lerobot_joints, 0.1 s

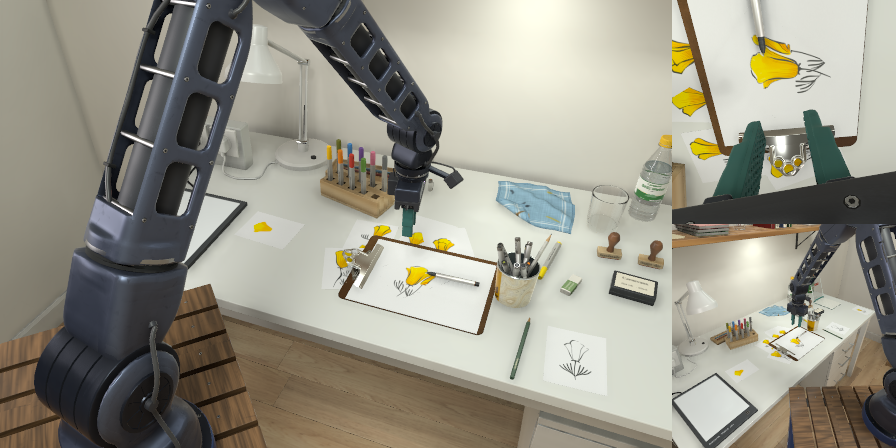R joints -34 30 -10 113 8 38 57, 719 205 148, 0 0 -100, -60 -80 1, 32. Camera 246 -616 862, 28 75 -60, 92 -38 -3
{"j1.pos": -34.0, "j2.pos": 29.9, "j3.pos": -9.7, "j4.pos": 112.6, "j5.pos": 7.7, "j6.pos": 38.4, "j7.pos": 56.6, "grip.pos": 30}

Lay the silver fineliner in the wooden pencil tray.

{"j1.pos": -31.0, "j2.pos": 33.9, "j3.pos": -10.6, "j4.pos": 108.3, "j5.pos": 9.8, "j6.pos": 38.5, "j7.pos": 57.6, "grip.pos": 30}
